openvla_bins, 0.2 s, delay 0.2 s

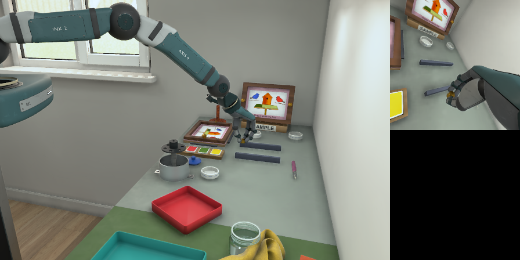R 175 32 1139, -1 94 33, 93 -12 35, 9, tips 15 35 124, 25 59 126, 6 58 124. Base. Camera 507, 0 -94 -34

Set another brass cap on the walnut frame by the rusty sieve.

127 128 129 128 128 128 0 128 128 128 128 126 127 128 128 128 144 128 139
